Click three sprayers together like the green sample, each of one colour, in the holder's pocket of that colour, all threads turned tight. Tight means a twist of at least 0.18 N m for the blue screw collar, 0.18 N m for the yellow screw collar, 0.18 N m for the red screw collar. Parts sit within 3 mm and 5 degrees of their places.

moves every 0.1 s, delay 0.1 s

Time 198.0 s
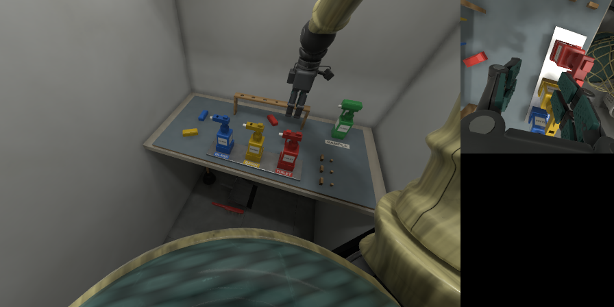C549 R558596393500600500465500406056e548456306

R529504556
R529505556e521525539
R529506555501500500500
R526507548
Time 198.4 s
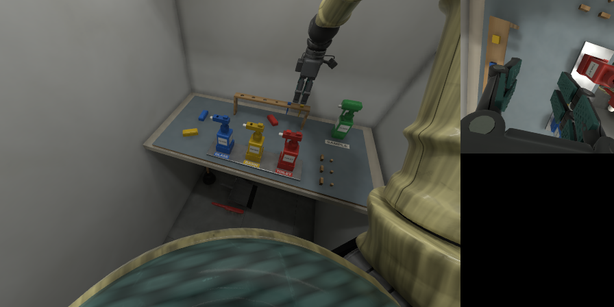C548 R569597414500600500465500406056e556466324

R521510539
R512514526
R505518512
R501512503
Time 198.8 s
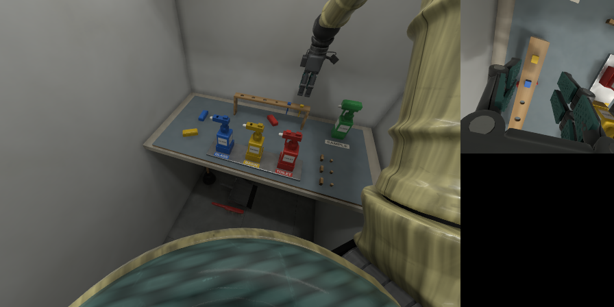C549 R581603434499600500465500406056e562477337

hold
R499499499
hold
R499502500500501500484
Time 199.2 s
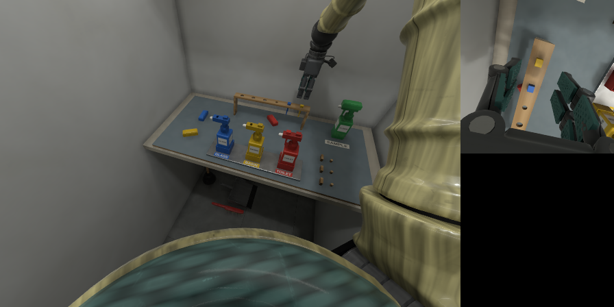C548 R581606436500600501465500406056e562479339

R499511500
R499520500
R499527500
R500529501
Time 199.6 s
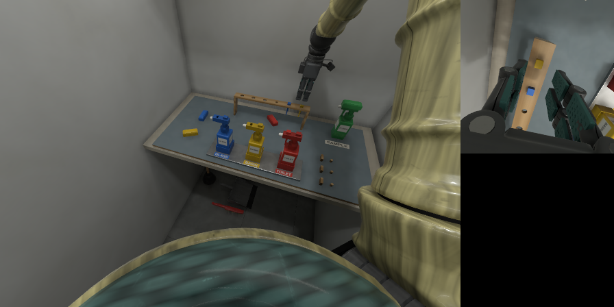C548 R581610436500600500465500407040e562481341

R500524500
R500514500
R499506499
hold
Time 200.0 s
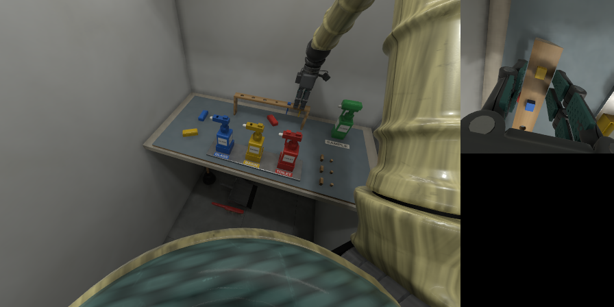C549 R581621436500600500464500407040e562486345

hold
R500499500500500501460
hold
hold
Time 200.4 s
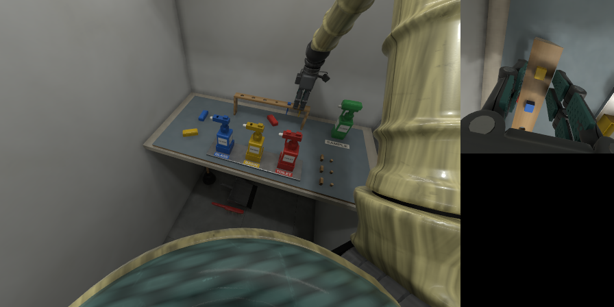C549 R581621436499600500465500407040e563486345

hold
hold
hold
hold
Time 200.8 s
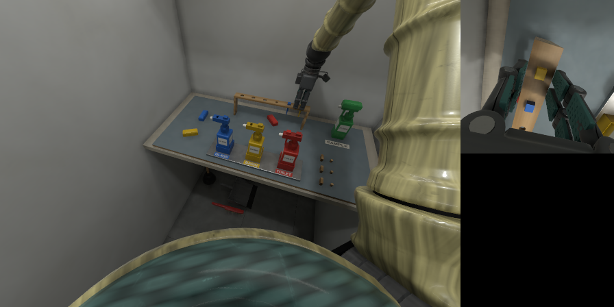C549 R581621436499600500465500407035e563486345

hold
hold
hold
R499488499e501494494
R499475499e500488488
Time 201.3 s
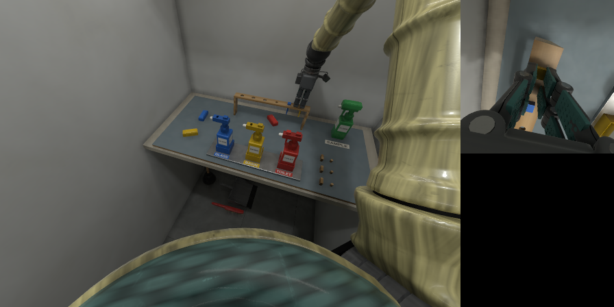C549 R581621436499600500465500407013e563486345

R499465499e499485485
R499462499e497484484
R495463496e494483483
R488466491e491481481
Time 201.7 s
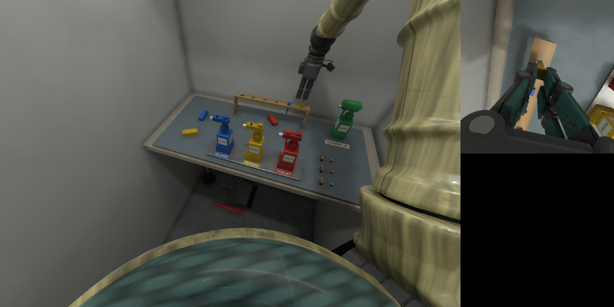C548 R581607436499600501465500406013e563480340

R474474480500500499500e483478477
R460481470
R452485463
R448486461
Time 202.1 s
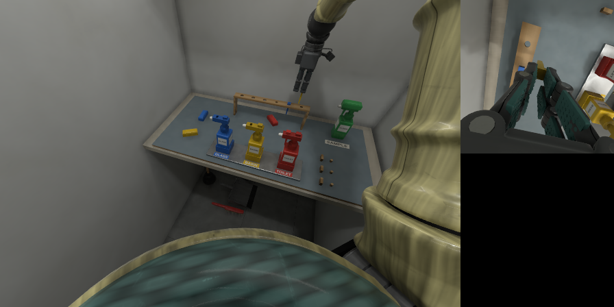C549 R570596428500600501465501406013e555470329

R449487460e472479467
R449487460
R449487460
R447486460
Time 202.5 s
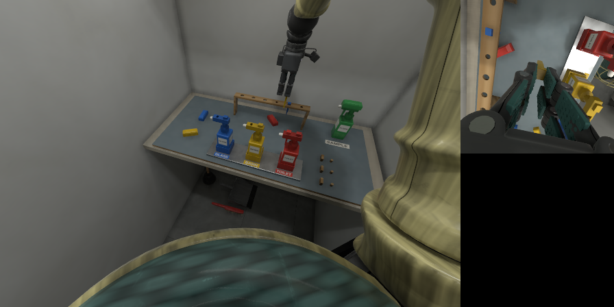C549 R548590411500600501465501407013e541460314

R448486461e474486464
R449488461
R456492466
R463496472
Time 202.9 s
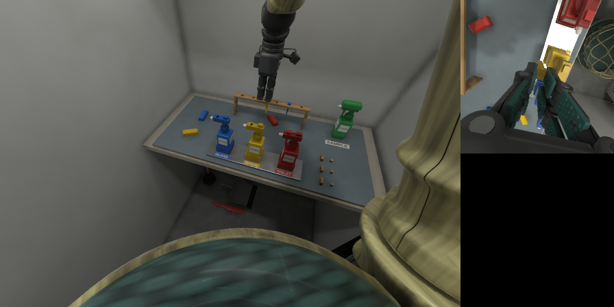C548 R526585394500600501465501406013e528454298

R475506483
R487515491
R496513498
hold
